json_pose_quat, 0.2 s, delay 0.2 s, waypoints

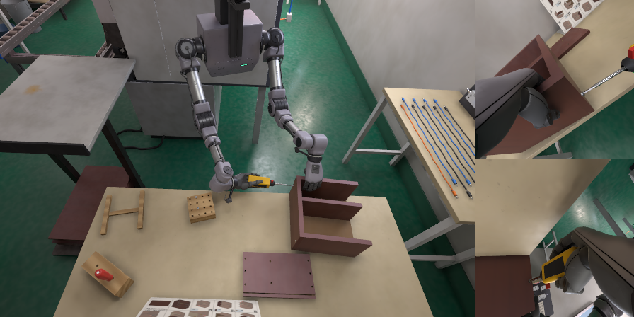R 621 -19 841, 36 93 3, -57 24 -79, 31, tips -8 24 120, 22 64 123, 5 74 124, -14 80 122, -32 67 109. L 695 183 868, 2 1 -100, -92 39 -1, 11, tips 9 -35 123, 22 -61 125, 5 -61 126, -12 -62 122, -31 -62 110. Base. Camera 1161 -343 1855, -57 21 -79, 30 95 3
{"right": {"position": [0.621, -0.019, 0.841], "rotation": [0.709, -0.608, 0.342, 0.107], "gripper": 0.031, "thumb": [-0.008, 0.024, 0.120], "index": [0.022, 0.064, 0.123], "middle": [0.005, 0.074, 0.124], "ring": [-0.014, 0.080, 0.122], "little": [-0.032, 0.067, 0.109]}, "left": {"position": [0.695, 0.183, 0.868], "rotation": [0.012, -0.552, 0.834, -0.001], "gripper": 0.011, "thumb": [0.009, -0.035, 0.123], "index": [0.022, -0.061, 0.125], "middle": [0.005, -0.061, 0.126], "ring": [-0.012, -0.062, 0.122], "little": [-0.031, -0.062, 0.110]}, "base": [0.000, 0.000, 0.000]}

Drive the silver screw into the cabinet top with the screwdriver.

{"right": {"position": [0.620, -0.009, 0.846], "rotation": [0.712, -0.596, 0.353, 0.113], "gripper": 0.016, "thumb": [0.020, 0.077, 0.092], "index": [0.020, 0.041, 0.113], "middle": [0.005, 0.053, 0.118], "ring": [-0.013, 0.071, 0.120]}, "left": {"position": [0.687, 0.175, 0.857], "rotation": [0.000, -0.552, 0.834, 0.000], "gripper": 0.000, "thumb": [0.025, -0.087, 0.085], "index": [0.020, -0.030, 0.109], "middle": [0.005, -0.042, 0.116], "ring": [-0.011, -0.052, 0.119], "little": [-0.031, -0.056, 0.109]}}
